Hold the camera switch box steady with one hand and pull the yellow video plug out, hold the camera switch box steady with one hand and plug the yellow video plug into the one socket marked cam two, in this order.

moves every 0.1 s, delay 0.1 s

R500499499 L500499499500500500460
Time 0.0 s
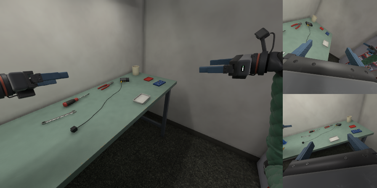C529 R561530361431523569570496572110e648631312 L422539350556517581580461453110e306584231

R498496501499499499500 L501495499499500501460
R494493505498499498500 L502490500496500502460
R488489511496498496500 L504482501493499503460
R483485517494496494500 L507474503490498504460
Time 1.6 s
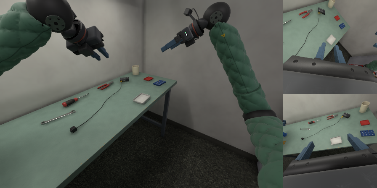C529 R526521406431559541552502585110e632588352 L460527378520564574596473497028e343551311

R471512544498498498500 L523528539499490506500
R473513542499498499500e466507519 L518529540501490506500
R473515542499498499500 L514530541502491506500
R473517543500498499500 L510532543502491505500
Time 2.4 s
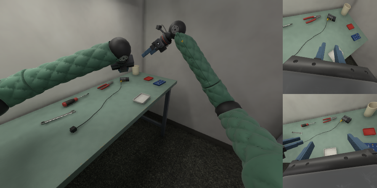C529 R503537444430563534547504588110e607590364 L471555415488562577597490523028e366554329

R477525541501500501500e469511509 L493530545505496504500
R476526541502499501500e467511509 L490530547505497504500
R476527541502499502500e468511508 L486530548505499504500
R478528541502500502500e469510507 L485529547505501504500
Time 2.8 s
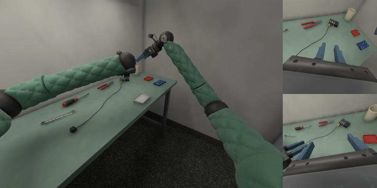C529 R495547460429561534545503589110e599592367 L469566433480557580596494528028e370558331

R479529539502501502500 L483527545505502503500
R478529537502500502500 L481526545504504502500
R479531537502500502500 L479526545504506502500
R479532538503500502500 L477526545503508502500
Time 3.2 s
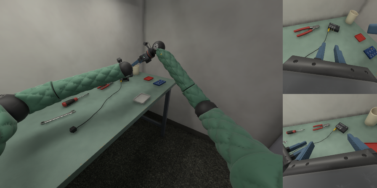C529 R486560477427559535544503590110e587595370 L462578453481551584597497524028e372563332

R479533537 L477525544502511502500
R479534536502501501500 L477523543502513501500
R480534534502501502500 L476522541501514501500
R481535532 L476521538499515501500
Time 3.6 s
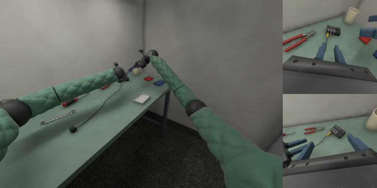C529 R476577496425556536544501590110e571595372 L453590475495549587600500506028e373569331

R482533528502500501500 L479517532498516500500
R484530523 L483514525498515499500
R485529518 L484510521499513500500
R488524512 L487508516499510500500
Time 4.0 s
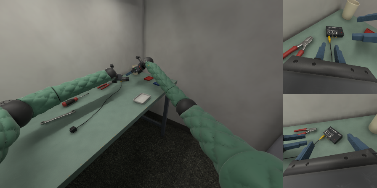C529 R469591507425555536544501590110e559593374 L446597487513552584599501485028e374569332

R490519507e470496501 L490505511499508499500
R493514503 L493503507499506499500
R494509499 L495501504499504500500
R498503499501500500500 L498500501
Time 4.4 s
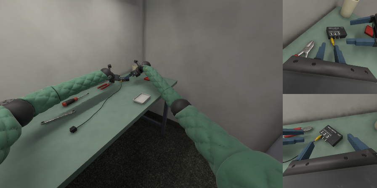C529 R465598509425555536544500590110e554594374 L443599491520554582597500476028e375569332

L499499499
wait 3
R500498498
L500498497
L500497497
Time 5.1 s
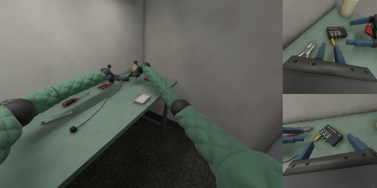C529 R465599509425555537544500590110e554594373 L443600492521554582597500475028e375569332

hold
L500498498
hold
hold
R498500500500499500500
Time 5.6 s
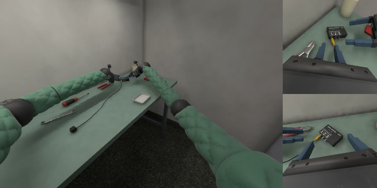C529 R465599509425555537544500590110e554594373 L443599492521554582597500475028e375569332

R496502501500498500500
R491505502500497500500
R488508503500496500500
R488508502500496500500
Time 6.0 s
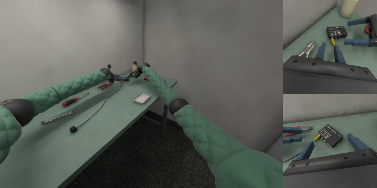C529 R463601510424555534541500591110e550592374 L443599492521554582597500475028e375569332

R490508500500497500500
R494505498501498500500
R497502495
R502499491500499500500
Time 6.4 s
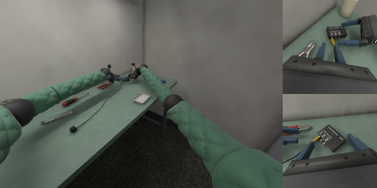C529 R458606512422554530536500593110e543588374 L443599491521554582597500475028e375569332

R505498487500498500500
R506498483500497500500
R507498481500497500500
R507498482500497500500
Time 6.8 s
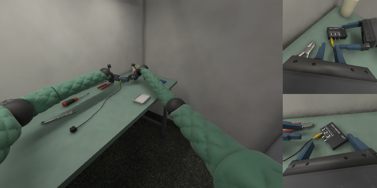C529 R460606506421555528533500594110e550596373 L443599491521554582597500475028e375569332

R505497484500497500500
R504497489
R502498493500498501500
hold
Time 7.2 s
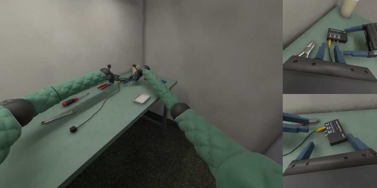C529 R462606501420555525530500595110e555600372 L443599492521554582597500475028e375569332

hold
hold
R500497501500499500500 L500502501
R499497505500498500500 L501506504
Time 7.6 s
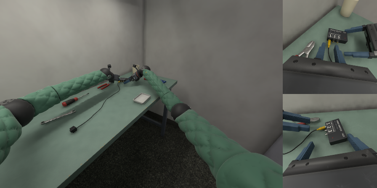C529 R462606501420554524529500596110e555600372 L443599492521554582597500475028e375569332

R497497509500497500500 L503510509500499500500
R495497511500497500500 L503512513500498500500
R494496509500497500500 L504511513500498500500
R494496504500497500500 L503508511501498500500
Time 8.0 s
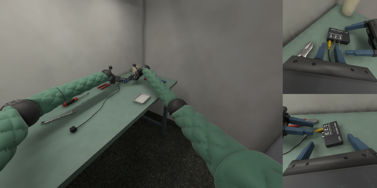C529 R461606506418554520525501597110e545588374 L444605497520554582597500477028e382572336

R496496500501498500500 L503504507
R498497497501499500500 L501502503
R500497495
R500497494500500500500
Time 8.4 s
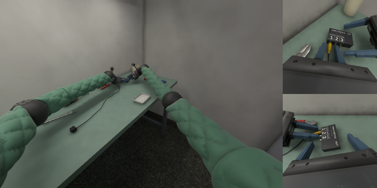C529 R459606508417553518521500598110e540582375 L445607500518553582598500478028e386572337

hold
hold
R500496495500500500460 L500498498500500500472
R499496495500501500460
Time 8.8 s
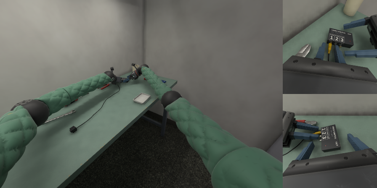C529 R459606508417553518521500598110e538580375 L445608500518553582598500478028e386573337

R499495493500501500460
R502499493500500500460
R501496494501500500460
R501497494501501500490
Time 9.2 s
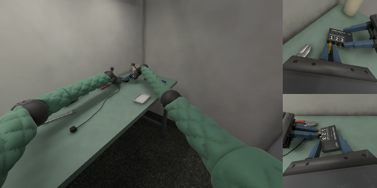C529 R458605508417554518521501598054e538580375 L445607500518553583598500478010e386572337

R502497495500502500490 L500498496
R502497496500502500490 L500498495499500500500
R502497497501503500500 L499498493
R503497498501504500500 L499498492
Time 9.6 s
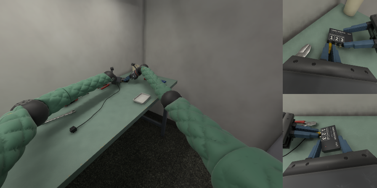C529 R458605508418554518522501598054e540582375 L445607500518554582598500478010e385572337

R503497500 L499498492499500500500
R503497501501505500500 L498498491e504500502
L498498490e503500502
L498498491e504505502
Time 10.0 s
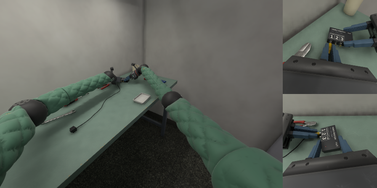C529 R459605508418554520524500597055e541583375 L445608498518554582598500478010e384572336

R501497495500499500500 L498498493
R500497493500497500500 L498498493501500500500
R499497493500496500500 L499498494
R500497493 L499498495
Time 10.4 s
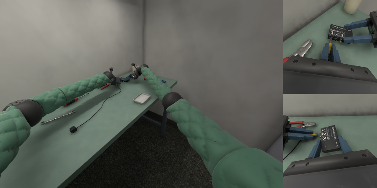C529 R458605509418553520524500597054e539581375 L444607495518554582598500478010e380572334

R500497492500499500500
hold
R501497493
hold
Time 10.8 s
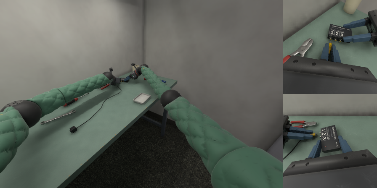C529 R458605508418554518522501598055e538580375 L444607495518554582598500478010e379572334

hold
hold
L503498497
L505498496
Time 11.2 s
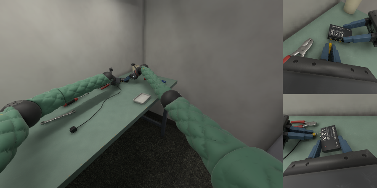C529 R458605508418554518522501598054e539581375 L444607495518554582598500478010e379572334

L507499497
L508499498
L508498499
L506498499
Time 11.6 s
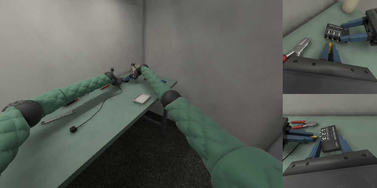C529 R458605508418554518522501598054e539581375 L447608494518554582598500478010e381572335

L504498500499501500500
L502498501
L501498500500500500500
hold
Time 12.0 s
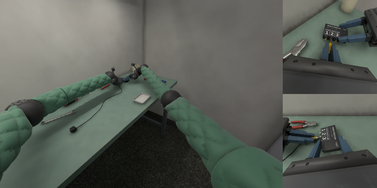C529 R458605508418554518522501598054e539581375 L448608495519555582597500478010e382572336

hold
hold
L501498500
L501497501
L501497502
